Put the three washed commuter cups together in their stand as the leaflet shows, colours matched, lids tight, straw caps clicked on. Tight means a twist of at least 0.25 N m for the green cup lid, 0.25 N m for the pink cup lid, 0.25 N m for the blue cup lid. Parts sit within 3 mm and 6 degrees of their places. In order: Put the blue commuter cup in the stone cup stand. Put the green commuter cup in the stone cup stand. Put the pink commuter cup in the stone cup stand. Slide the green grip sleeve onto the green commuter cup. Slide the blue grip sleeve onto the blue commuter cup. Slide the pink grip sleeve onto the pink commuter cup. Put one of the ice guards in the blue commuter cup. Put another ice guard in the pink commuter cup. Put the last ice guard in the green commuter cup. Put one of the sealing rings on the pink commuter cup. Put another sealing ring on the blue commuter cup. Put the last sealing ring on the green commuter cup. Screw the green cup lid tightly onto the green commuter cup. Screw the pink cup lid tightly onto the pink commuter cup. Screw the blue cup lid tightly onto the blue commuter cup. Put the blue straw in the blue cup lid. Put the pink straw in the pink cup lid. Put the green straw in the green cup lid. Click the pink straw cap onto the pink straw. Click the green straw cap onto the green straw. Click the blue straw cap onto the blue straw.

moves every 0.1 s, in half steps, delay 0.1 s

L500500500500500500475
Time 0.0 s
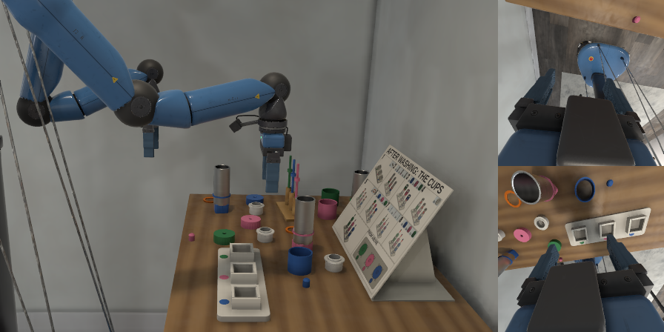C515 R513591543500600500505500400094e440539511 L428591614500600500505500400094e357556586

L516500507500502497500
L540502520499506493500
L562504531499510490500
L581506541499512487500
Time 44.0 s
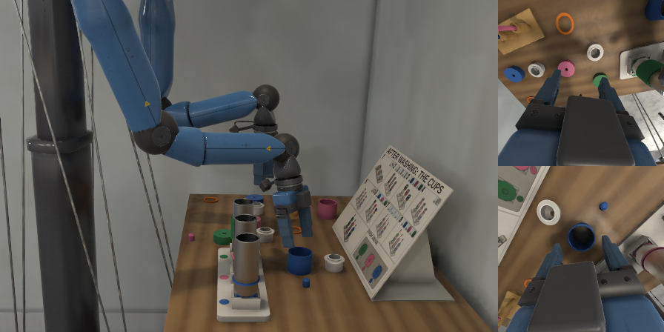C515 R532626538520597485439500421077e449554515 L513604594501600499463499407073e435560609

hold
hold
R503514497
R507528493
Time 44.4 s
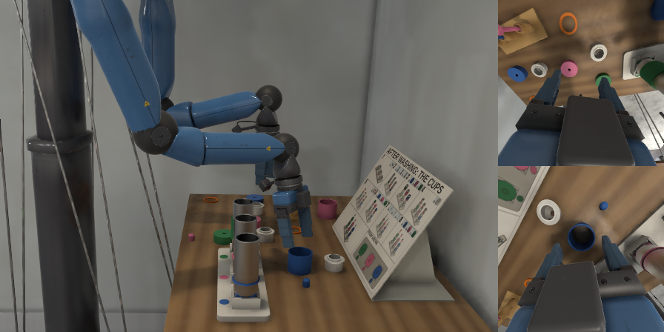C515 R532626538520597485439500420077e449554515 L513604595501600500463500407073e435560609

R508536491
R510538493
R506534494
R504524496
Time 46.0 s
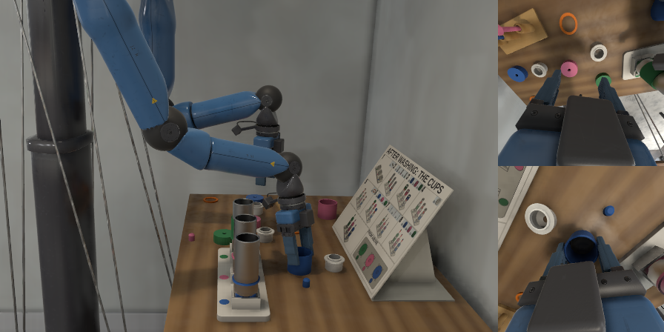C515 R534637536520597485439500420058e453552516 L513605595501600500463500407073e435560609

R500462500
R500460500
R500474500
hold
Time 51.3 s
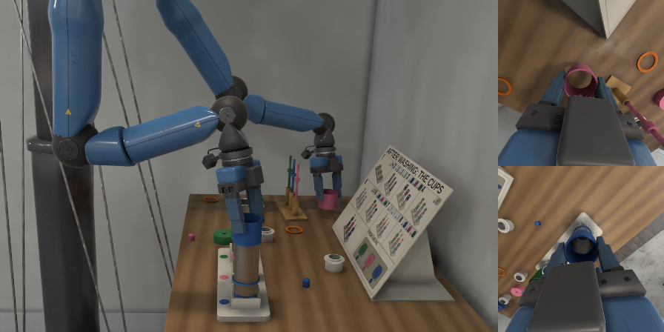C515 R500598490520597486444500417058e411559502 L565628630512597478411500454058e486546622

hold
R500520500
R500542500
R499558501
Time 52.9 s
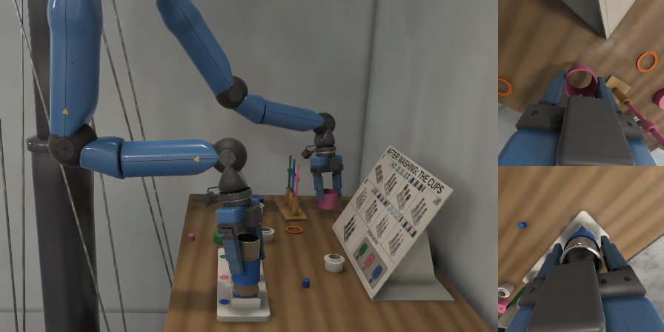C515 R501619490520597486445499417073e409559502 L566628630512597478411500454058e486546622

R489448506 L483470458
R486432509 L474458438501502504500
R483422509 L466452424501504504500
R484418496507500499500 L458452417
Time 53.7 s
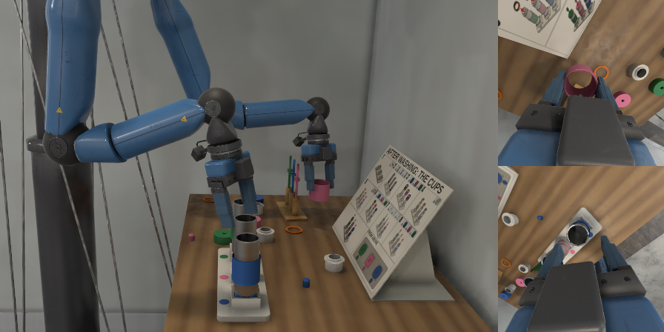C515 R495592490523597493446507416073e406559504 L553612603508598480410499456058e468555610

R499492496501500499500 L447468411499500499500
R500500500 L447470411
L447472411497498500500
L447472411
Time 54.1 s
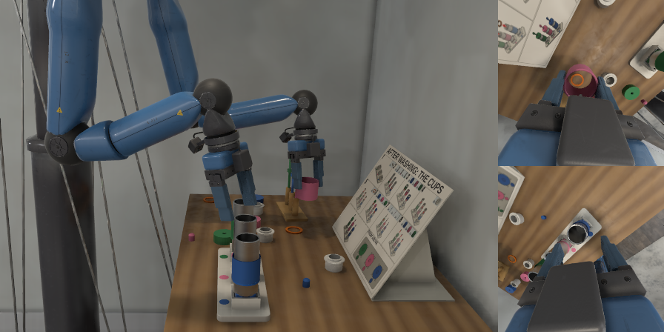C515 R495589488525597496446510416073e407559504 L540604581509598480410500456058e455558605

L447470411
L446470413
L447472411497498500500
L446474410
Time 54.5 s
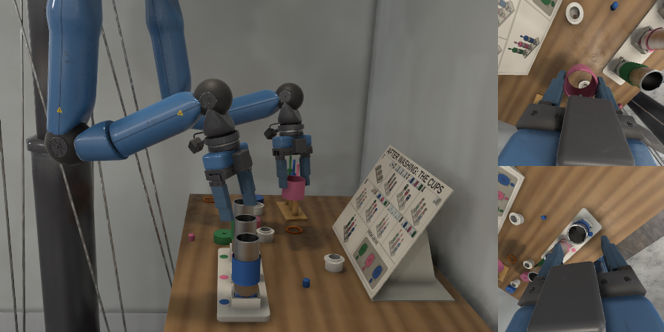C515 R495589488525597495446510416073e407559504 L528598562510597480411500455058e449559603

L444472411
L446472413499500499500
L446476410
L446478410497498500500
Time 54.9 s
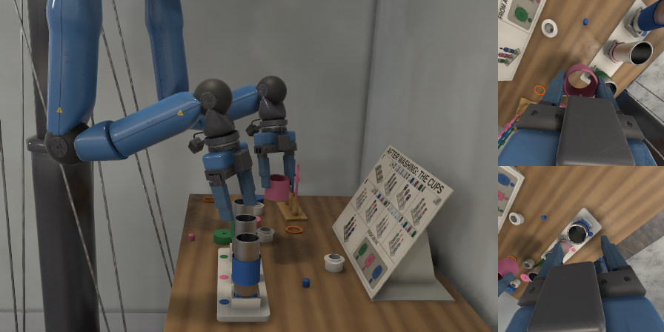C515 R495589488525597495446510416073e407559504 L515592543511597479411500454058e448559601

L446478410
L447484414
L451492421
L464508442499498499500
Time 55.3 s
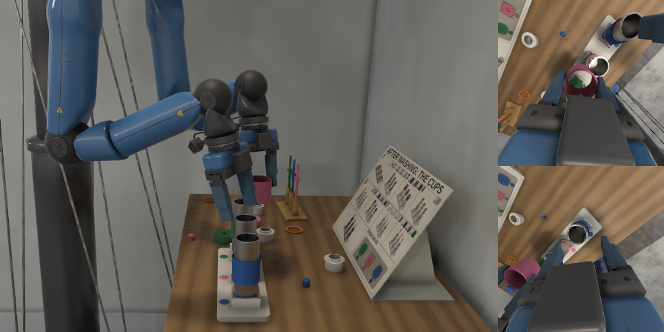C515 R495589488525597495446510416073e407559504 L503588524511597479412500453058e450558594

L479520465
L490516485
L497506497
hold
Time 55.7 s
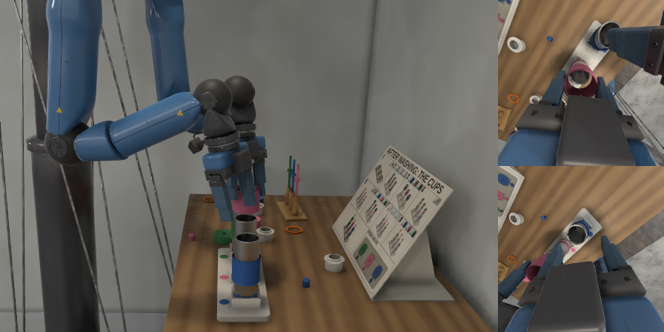C515 R495589488525597495446510416073e407559504 L499591517512597478412500452058e449558593

hold
L500508500
L500518503501500501500
L500522503
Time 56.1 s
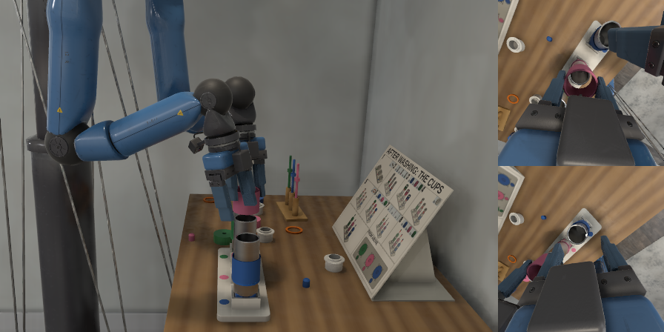C515 R495589488525597495446510416073e407559504 L499592517512597478412500452058e449558593

L500522500
L500518500
L500514500
L500508500
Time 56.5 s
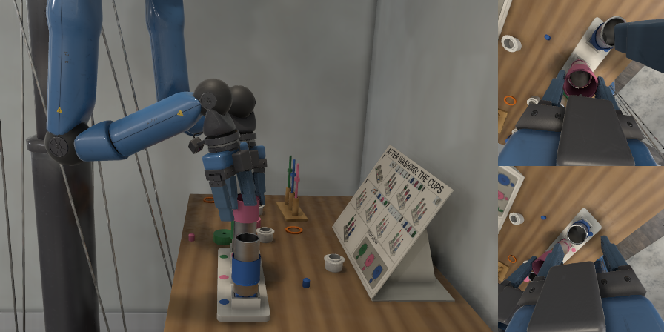C515 R495589488525597495446510416073e407559504 L499597517512597479412500452058e448558594

L500502500
hold
hold
L500520500
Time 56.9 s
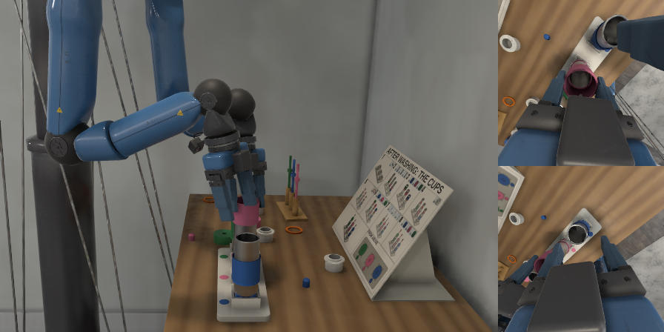C515 R495589488525597495446510416073e407559504 L499598517512597479412500452058e448558594

L500542500
L500558500
L500566500
L499564501
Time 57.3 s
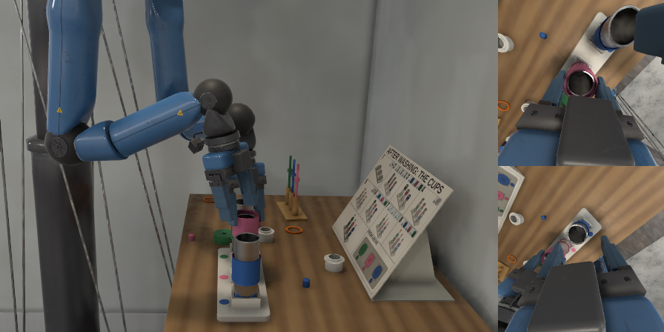C515 R495589488525597495446510416073e407559504 L499610517512597479412500452058e448558596

L499554501
L500536500
L500518500499500499515
L500506500
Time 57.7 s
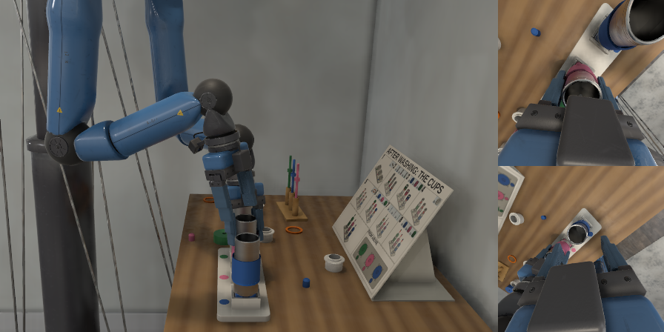C515 R495589488525597495446510416073e407559504 L499618517512597478412500452058e447558596

hold
hold
hold
hold
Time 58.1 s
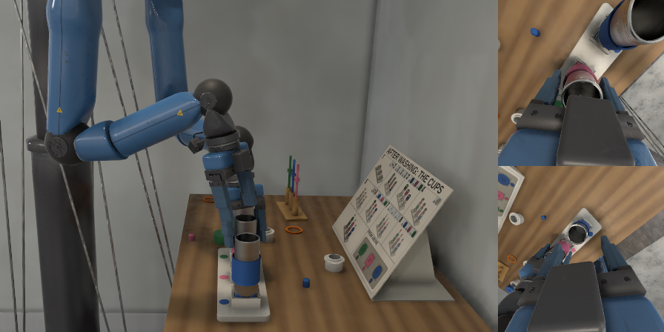C515 R495589488525597495446510416073e407559504 L499619517512597478412500452073e447559596

L499496501
L497474506
L494450511
L492432514
R503500503500500500495 L490424521
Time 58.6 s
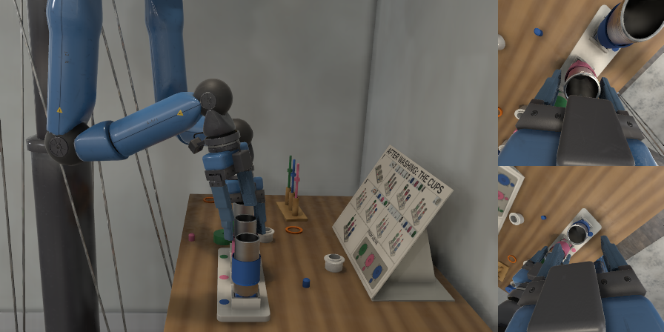C515 R495589488525597496446510416073e407559504 L498611519512597478412500452073e446559598

R520506517500494500500 L489426537503500500500
R537514534499486501500 L489436554504500499500
R555520549497480500500 L491452575504500496500
R567526558496476499500 L491466592504500496500
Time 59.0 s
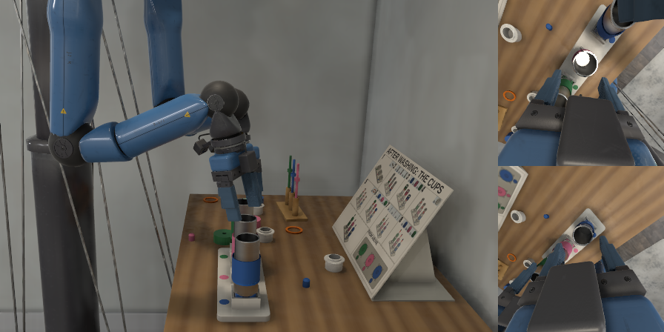C515 R501591493524597497452509413068e413559502 L496596528514597479412502452073e442560605

R570530563496474499500 L491476598504498496500
R571532565496474499500 L492480591504498496500
R570538563499474499500 L492484574503500497500
R568542562499474499500 L495488554503500497500
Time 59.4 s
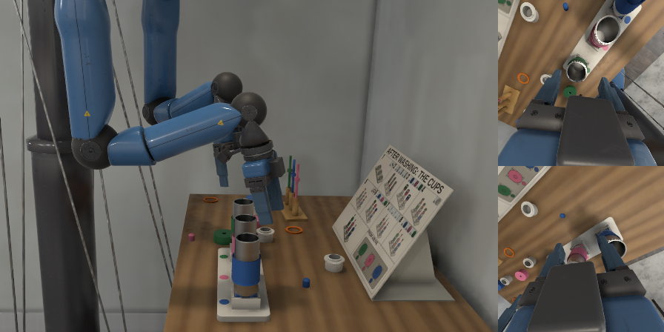C515 R515597506525597497468506406068e423560502 L494591547517597482413506452073e434559614

R570546560497474497500 L497494528
R568548559499474496500
R567548560499474496500
R567548560497476497500
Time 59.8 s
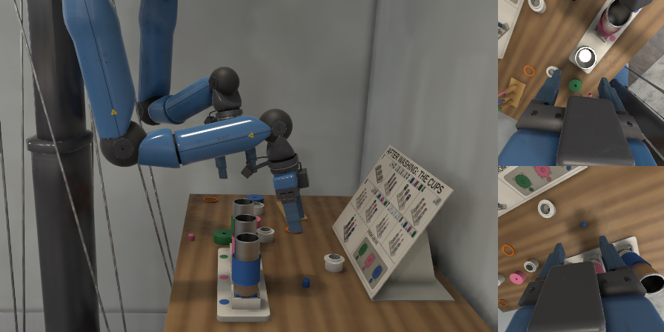C515 R532609521527596501490504401068e440557506 L494589554518597483413507452073e430559617

R567550560497474497500
R564550558497474497500
R561550552499476496500
R554550545499478496500
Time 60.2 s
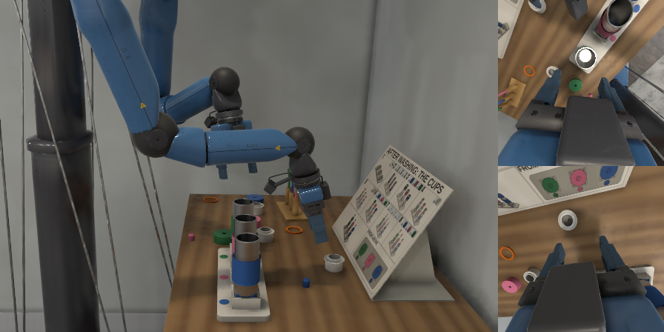C515 R547620534528596504509501400068e456552512 L494589554518597483413508452073e430559617

R538546529499482496500
R524538515500486497500
R511522506
R503506500500498500500
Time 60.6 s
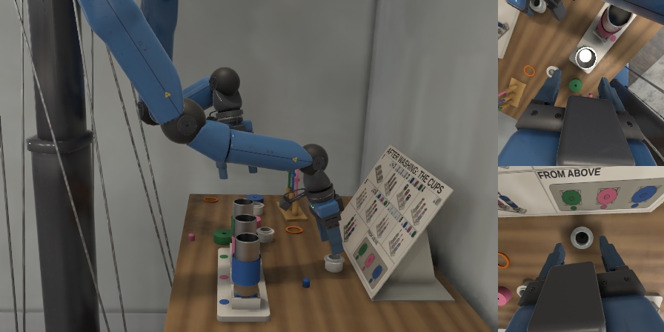C515 R554630540529596507521500402068e465547515 L494589554518597483413507452073e430559617

hold
hold
R507514499
R514528497
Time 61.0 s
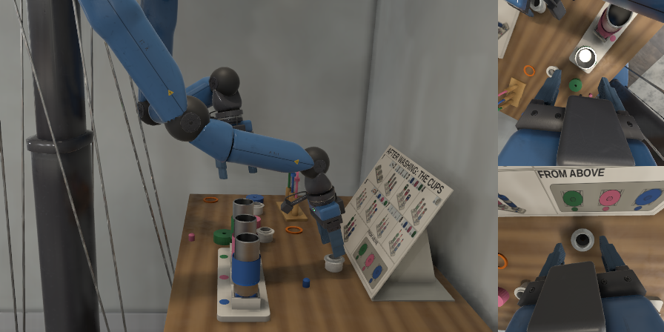C515 R554631540529596507522500402068e467546515 L494589554518597483413508452073e430559617

R513530499
R508526500
R504514501
hold
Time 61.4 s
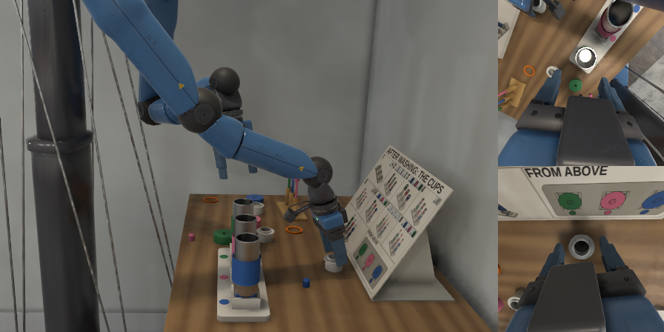C515 R557637540529596507522500402068e474541517 L494589554518597483413507452073e430559617

hold
R499500499499500499471
hold
hold
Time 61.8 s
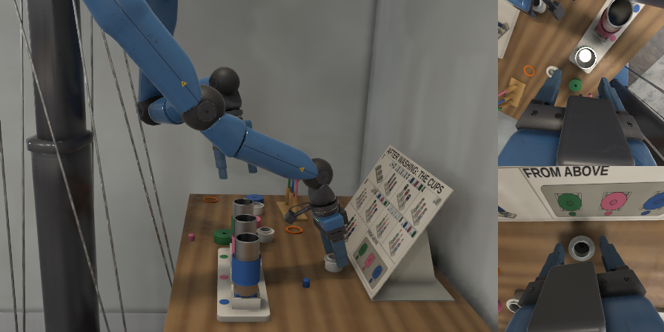C515 R557637539529595506522499402066e473541517 L494589554518597483413508452073e430559617

hold
hold
hold
R500498500
R500486500
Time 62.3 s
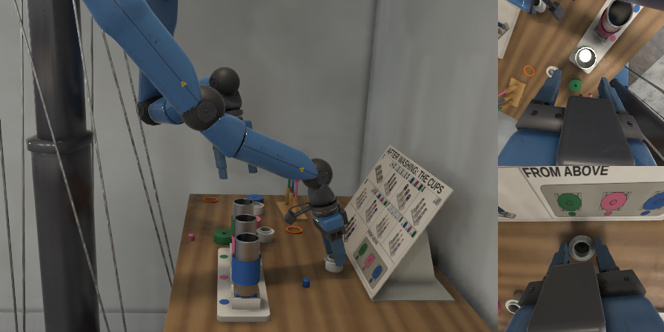C515 R557637540529595506522499402050e473541517 L494589554518597483413507452073e430559617

R500470500
R500462500
R497460500
R497474500
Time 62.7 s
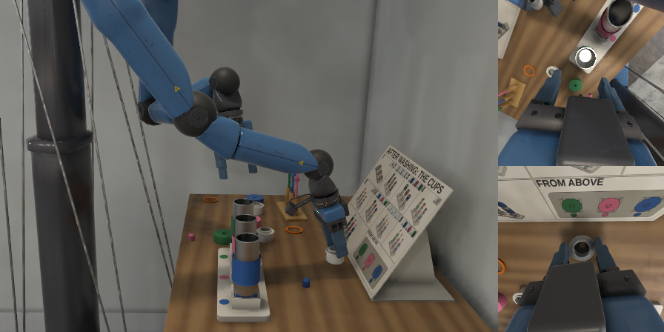C515 R557631540529595506522500402050e469544516 L494589554518597483413507452073e430559617

hold
hold
hold
hold
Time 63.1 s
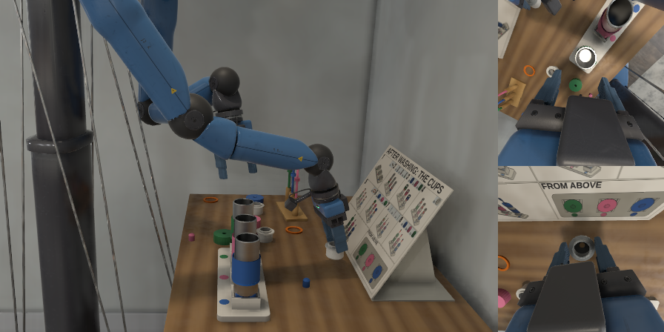C515 R557628540529595506522499402050e467545515 L494589554518597483413507452073e430559617

hold
R483484486 L504510524501496501495
R467470470500502500500 L510522552501494504500
R452460458 L510532572501490507500
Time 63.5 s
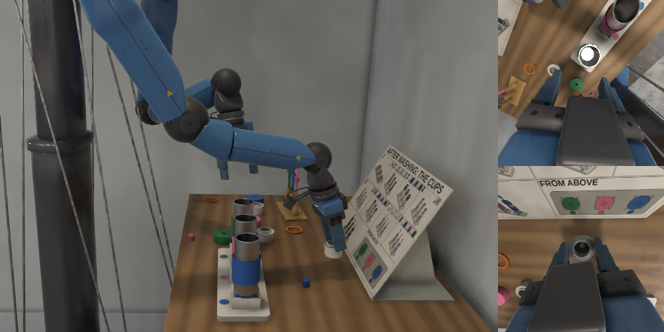C515 R555626537529595506522500402050e465547514 L495591558517597484414507450073e429559618

R442450451500502500500 L515536585504488507505
R437446447500502500500 L516538592504488507500
R437446444500504500500 L518540596504486507500
R437446444 L518542596507486507500
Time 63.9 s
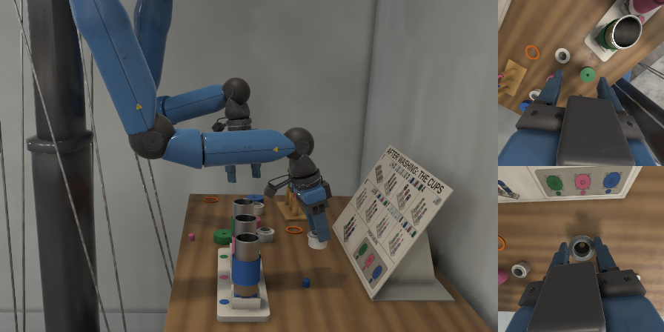C515 R540614525530595506519500402050e444556507 L499600579512598487419502442068e419557616

R437446444 L518542596507486507500
R436446442500504503500 L519542597507486507500
R435446444 L519542597507486507500
R435448444500502500500 L518542596507488507500
